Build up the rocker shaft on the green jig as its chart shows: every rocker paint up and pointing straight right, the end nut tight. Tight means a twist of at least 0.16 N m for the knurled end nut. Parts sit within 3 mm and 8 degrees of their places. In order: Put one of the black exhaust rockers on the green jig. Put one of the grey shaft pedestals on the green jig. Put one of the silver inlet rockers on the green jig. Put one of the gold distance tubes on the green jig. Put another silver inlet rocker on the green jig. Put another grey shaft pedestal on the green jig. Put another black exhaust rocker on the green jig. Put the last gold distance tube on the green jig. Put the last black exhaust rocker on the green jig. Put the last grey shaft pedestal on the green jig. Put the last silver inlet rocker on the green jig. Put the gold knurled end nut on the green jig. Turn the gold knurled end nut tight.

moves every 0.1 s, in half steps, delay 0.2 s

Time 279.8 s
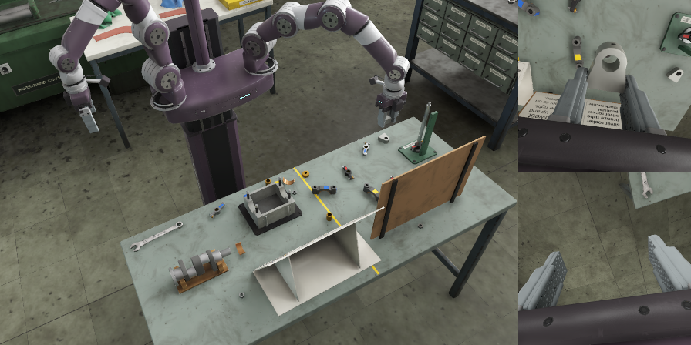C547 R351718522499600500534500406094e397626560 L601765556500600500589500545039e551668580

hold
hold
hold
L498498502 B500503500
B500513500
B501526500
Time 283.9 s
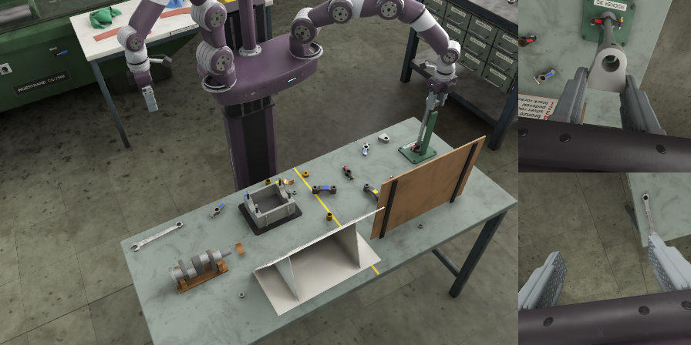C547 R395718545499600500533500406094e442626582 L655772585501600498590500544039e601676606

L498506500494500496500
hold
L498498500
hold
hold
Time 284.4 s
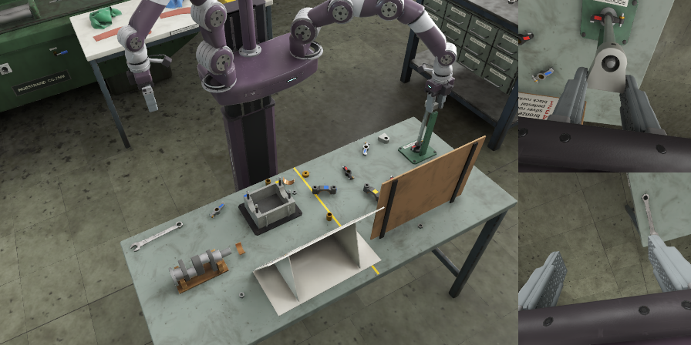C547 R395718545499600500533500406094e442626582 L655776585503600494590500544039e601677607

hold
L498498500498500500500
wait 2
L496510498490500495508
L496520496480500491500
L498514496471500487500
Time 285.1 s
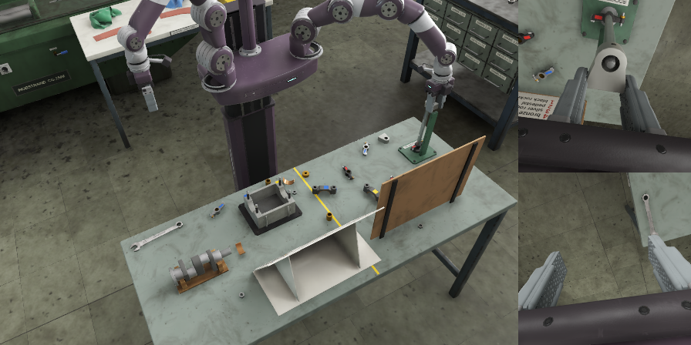C547 R395718545499600500533500406094e442626582 L655776585503600494590500544039e602677607

L496506498469498488500
L496504500475498489500
L496502502482500493500
L494502502484500495500
L494502500484500493500
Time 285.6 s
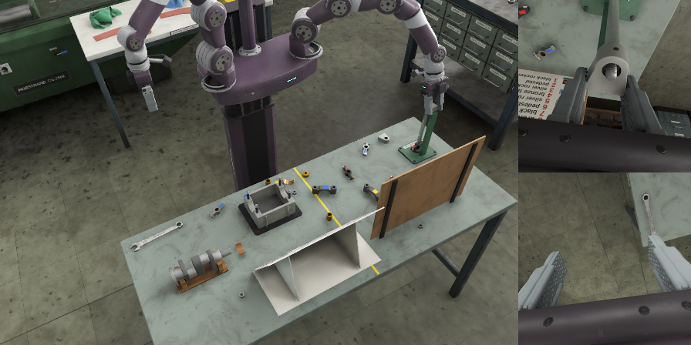C547 R395718545499600500533500406094e442626582 L655779584515594471590500544040e601674613

L494502500478500491500
L494500502471498489500
L492500502469498486500
L492500500469500486500
L492500500467500488500
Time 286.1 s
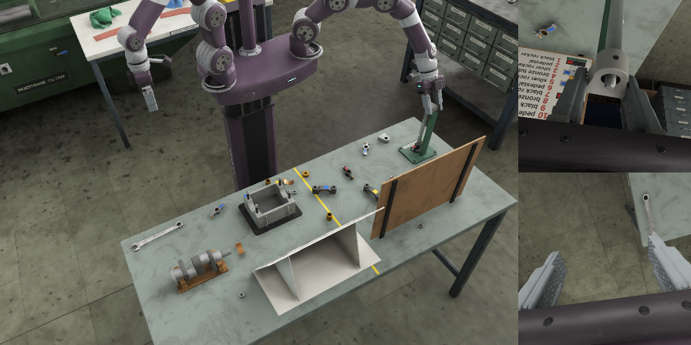C547 R395718545499600500533500406094e442626582 L655778584523585453590500544040e599676619

L494500500467500486500
L494500500469500486500
L494504500471500487504
L494522500482500493500
L494548500e516548505
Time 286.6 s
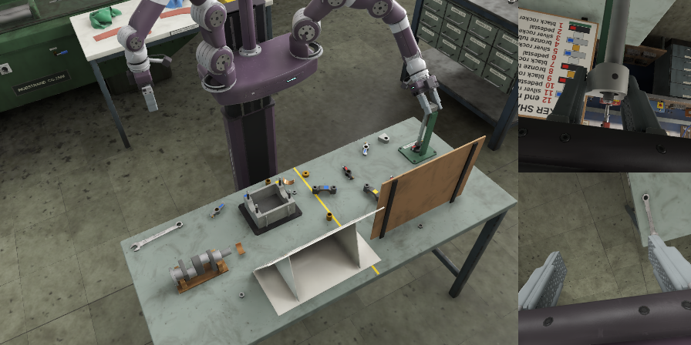C547 R395718545499600500533500406094e442626582 L656778584535563431590500544040e596686627

Re500500500 L492582500e520566499
Re500500498 L492618500e518592497
L510506496498502500500
hold
hold
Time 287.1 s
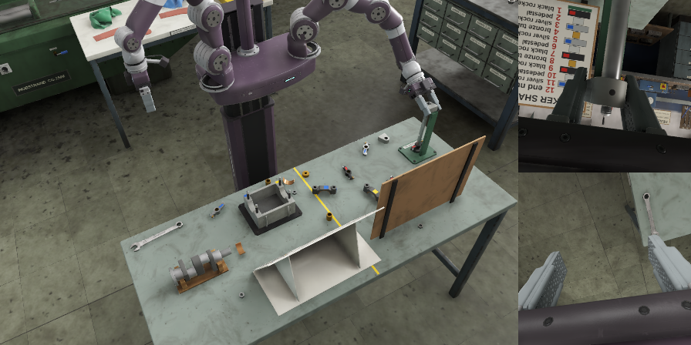C547 R393719545500600500533500406094e441626582 L655780584539553425590497544040e597692629

L508506496502498502500
hold
L508504496
L506504498
L504502498
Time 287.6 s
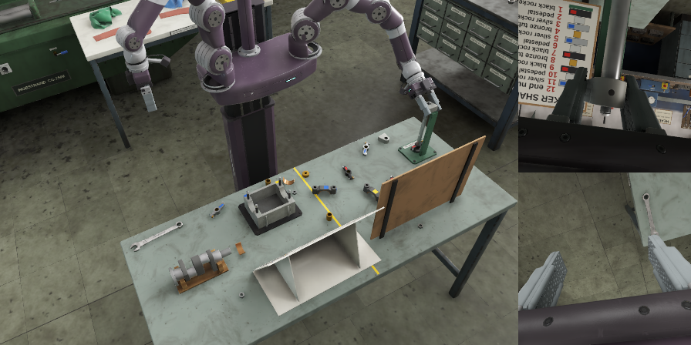C547 R394719545500600500533500406094e442626582 L656779584538553424590498543040e597692629

hold
L502500498
L500500500
hold
L500498500500500502500
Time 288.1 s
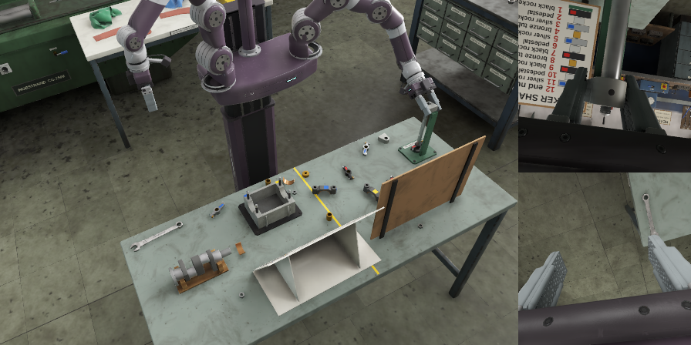C547 R395718545500600500533500406094e442626582 L656779584538553424590498544040e597691629

L502498502502500504500
L502502502
L502506500500498502500
L502512500
L502516500
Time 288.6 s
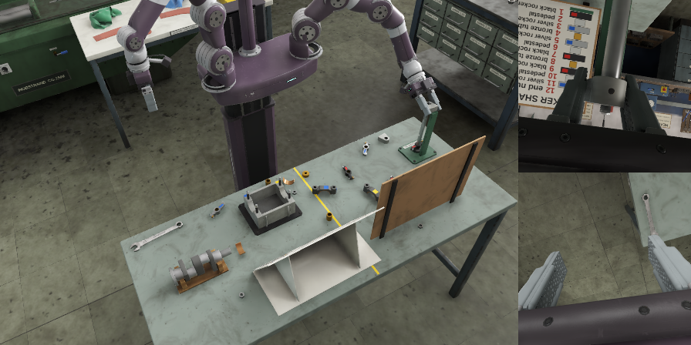C547 R395718545500600500533500406094e442626582 L656779584537554425590499544040e597691629

L502500500500500502500
hold
hold
hold
hold
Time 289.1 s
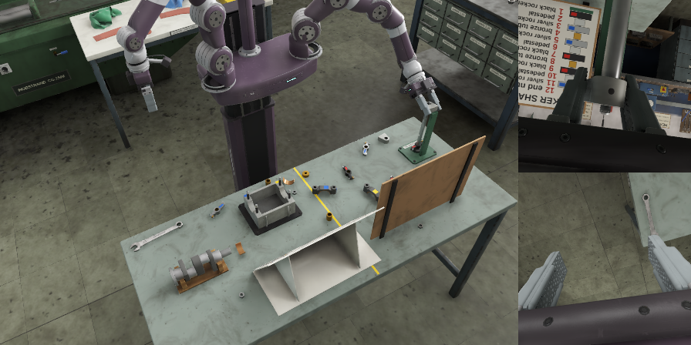C547 R395718545500600500533500406094e442626582 L656779584537555425590499544039e597690629

hold
L502500502502498502500
L504500502506498506500
L504498502508498506500
L504498504506500504500
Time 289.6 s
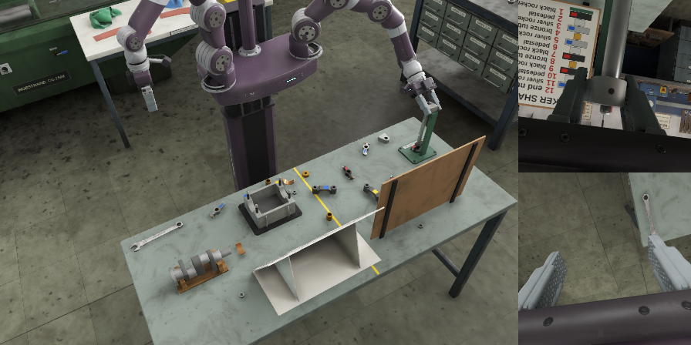C547 R395718545500600500533500406094e442626582 L656779584537555425590499544039e597690629

L504496502504500502500
hold
hold
hold
L504500502
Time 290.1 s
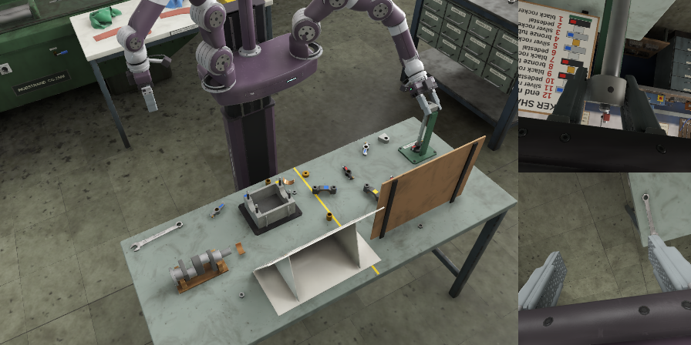C547 R395718545500600500533500406094e442626582 L656779584535560428589501545039e597688628

L504504502502500500500
L502510502
L502512502
L502510502
L502510502
L502510502
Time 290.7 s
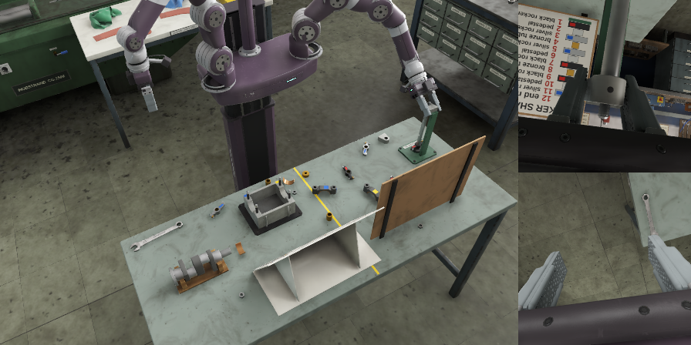C547 R395718545500600500533500406094e442626582 L656781584535561429589500545039e597689628

L502510502
L502508502
hold
hold
hold
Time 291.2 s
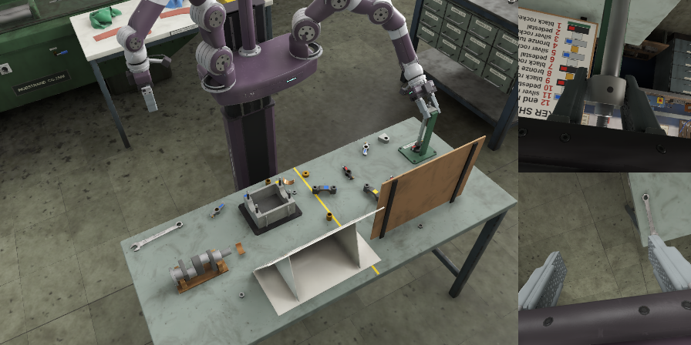C547 R395718545500600500533500406094e442626582 L656784584535561429589500545039e598692628

L500498500
hold
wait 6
L500498500496500498508
L502498502494500496500
L502498502492500496500
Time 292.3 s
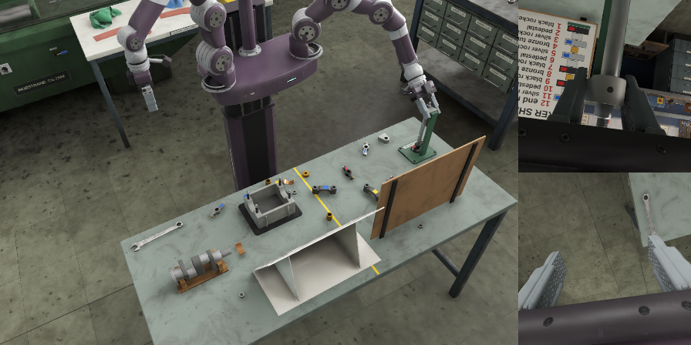C547 R395718545499600500533500406094e442626582 L656784584536561429589500545039e598692628

L502500502492500496504
L502516502
L500536502
L500558500
L500574500
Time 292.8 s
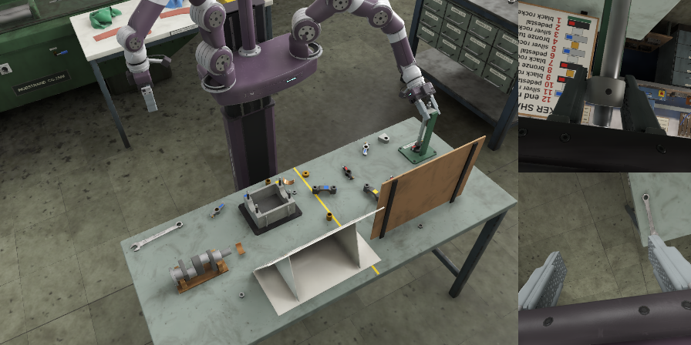C547 R395718545500600500533500406094e442626582 L656787584537556425590500544039e598696629

L500580500
L500580500
L498580500
L498582500
L498580500
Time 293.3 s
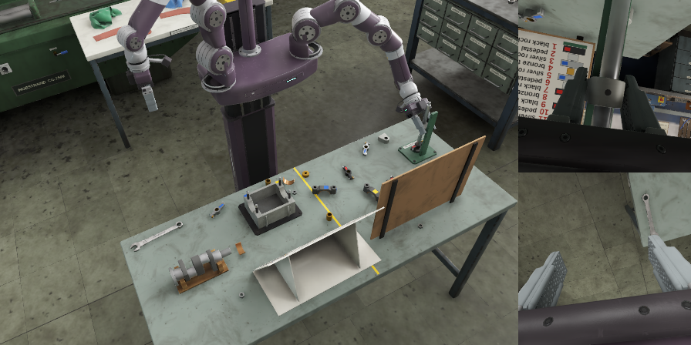C547 R395718545500600500533500406094e442626582 L656807584537555425590501544039e600714629

L498572500
L498552500
L498534500
L498522500
L498514500
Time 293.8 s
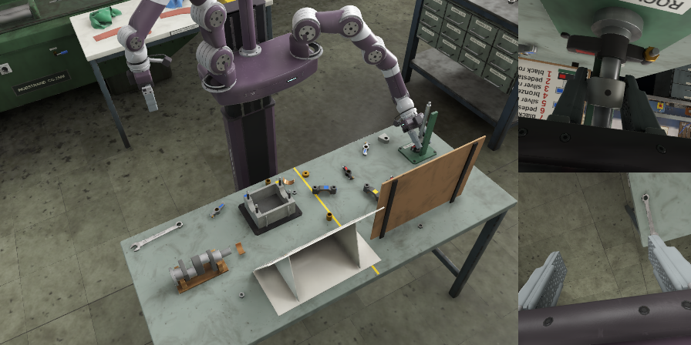C547 R395718545499600500533500406094e442626582 L656826584537555425590500544039e598735629

L498512500
L498510500
L498506500
hold
hold
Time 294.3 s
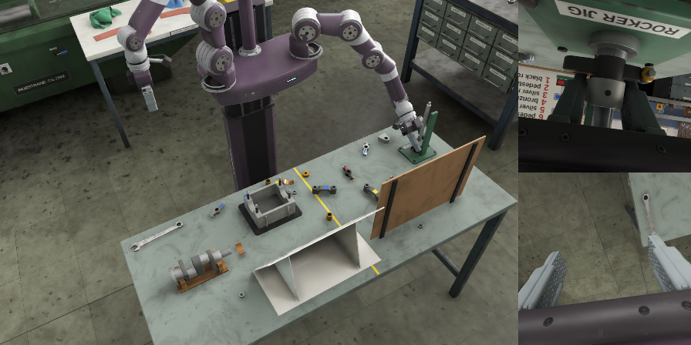C547 R395718545499600500533500406094e442626582 L656829584537555425590500545039e597740629

hold
hold
L498502500500500502510
L498502500500500502509
hold
hold
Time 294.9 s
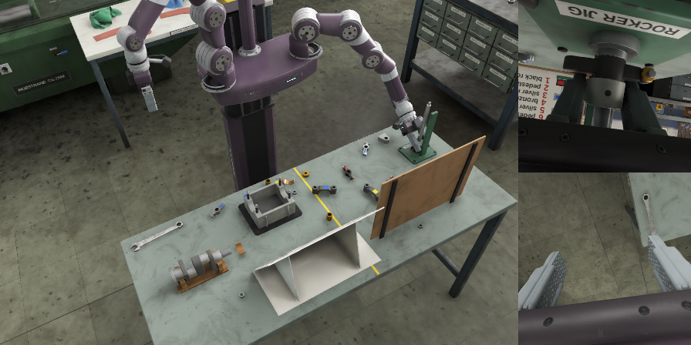C547 R395718545500600500533500406094e442626582 L656829584537556426589500545050e597740629

L496496502
L491484512
L485470527
L482462535
L480458539
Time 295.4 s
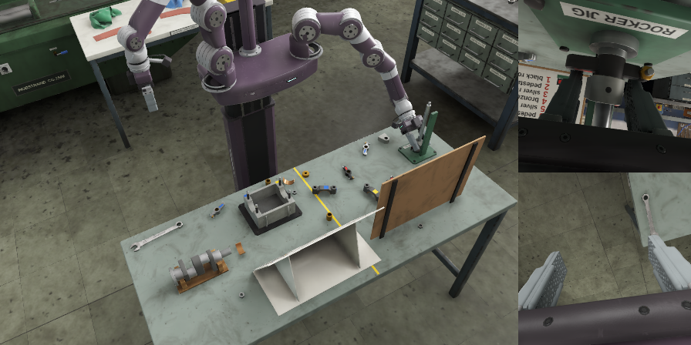C547 R395718545499600500533500406094e442626582 L655828586537556426589500545048e597739630

Re500500502 L476450545e508438532
L473440551502502502500
L471428556516502509500
L469418560535502518500
L467408562554502529500
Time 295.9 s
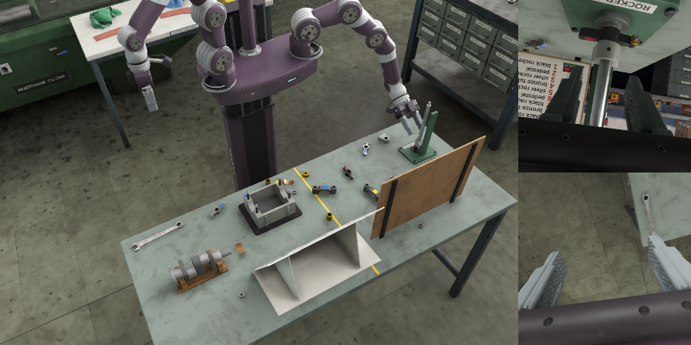C547 R395718545499600500533500406094e442626582 L650816597537557426589500545048e598722637

L465402564566502535500
L469412556562498531500
L470430546553492527500
L470444538547486528497
L465462528541474526500
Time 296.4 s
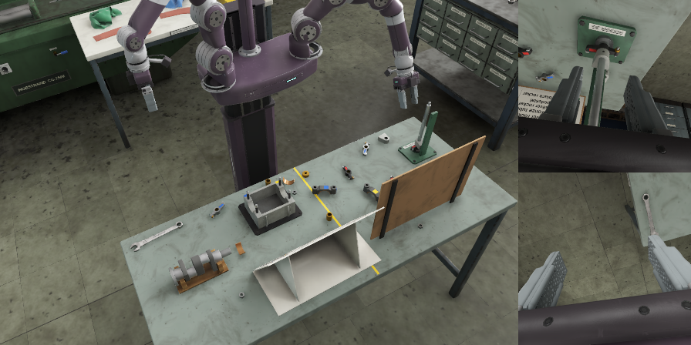C547 R395718545499600500533500406094e442626582 L640792614518592465588501548048e597681634

L457486516535460524500
L448514499525442521500
L441540485517426515500
L439562473508416510500
L438574465504412504500
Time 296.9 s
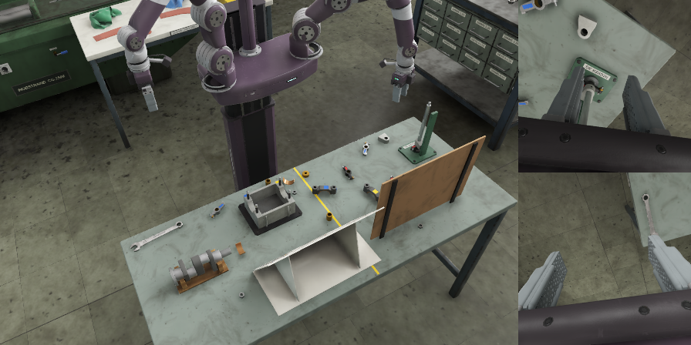C547 R395718545499600500533500406094e442626582 L629788618502600497563501577045e599667624

L438578461502410500500
L440578461500410500500
Re500500500 L440578461500410498500e512568451
L440578461500410498500e507570444
L444576463500412500500e499574446
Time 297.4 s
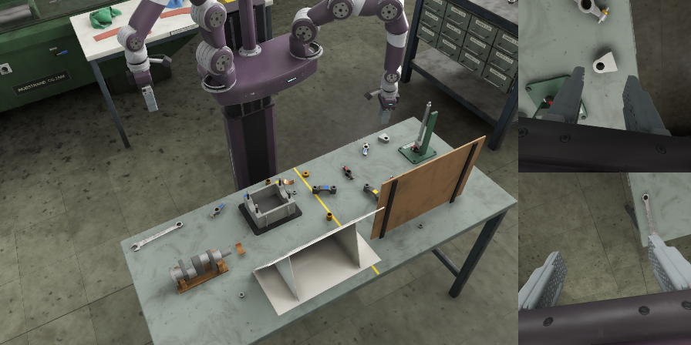C547 R395718545499600500533500406094e442626582 L613809608499600500486500599045e603682613

Re500500500 L448570465498418500500e490570452
L457554474500436498500
L471536483500456498500
L486518493498478498500
L494504500498494500500
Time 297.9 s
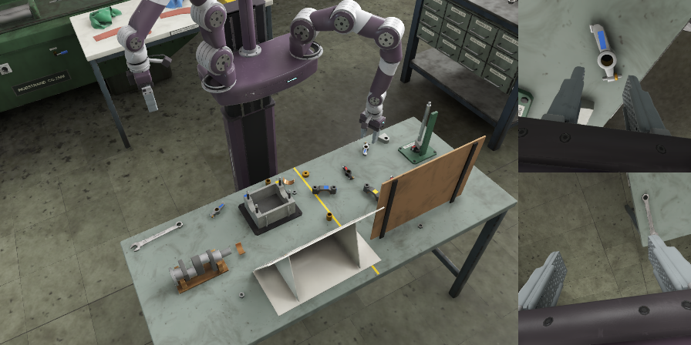C547 R395718545499600500533500406094e442626582 L600827599499600501425499566045e602700599

hold
hold
hold
L500502500
L502518502
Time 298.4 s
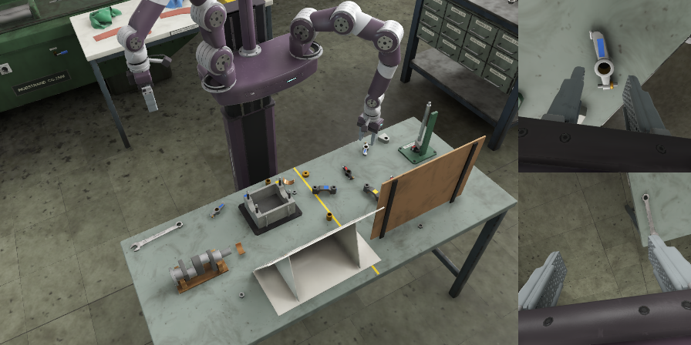C547 R395718545499600500533500406094e442626582 L598829599499600500421500562045e601702598

L504532506
L504534506
L502530502500500498500
L500524500
L498520502
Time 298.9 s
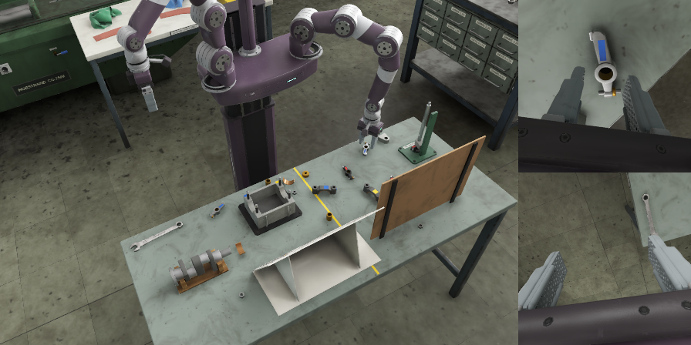C547 R395718545499600500533500406094e442626582 L600835599499600500421500562045e602708599

L498510502
hold
L500498500
hold
hold
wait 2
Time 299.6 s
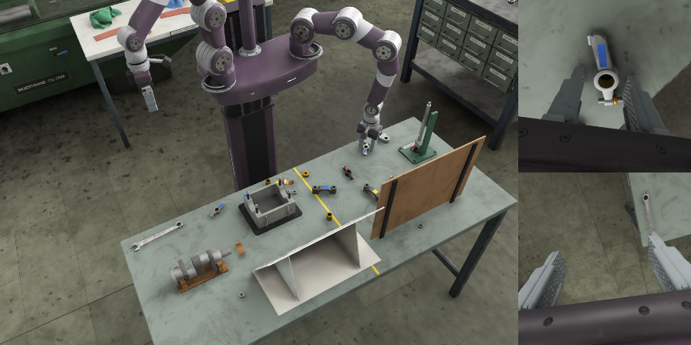C547 R395718545499600500533500406094e442626582 L600839599500600500421500562045e602713599

L500500500
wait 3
L500498502500500500460
L500498502500500500460
L500498500500500500465
hold
L500486500
L500462502
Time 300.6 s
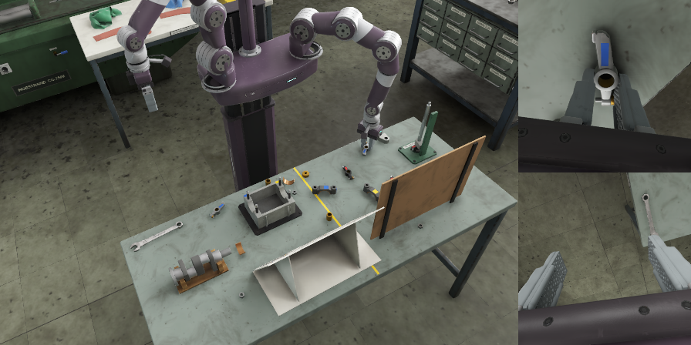C547 R395718545499600500533500406094e442626582 L600839599500600500422500562025e602713599

L508432502500504500500
L522404503500508500500
L542392506500516502500
L565396509500524502500
L579400510500530500500
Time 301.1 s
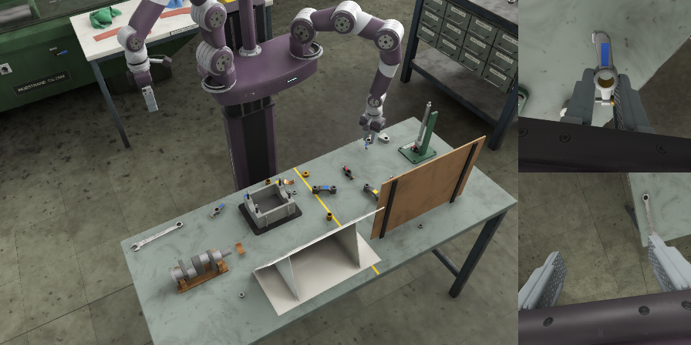C547 R395718545499600500533500406094e442626582 L601829599500600500423500564025e602699600

L586402508500532500500
L590404507500532502500
L591406509500532502500
L591404509500534500500
L591402509500534500500
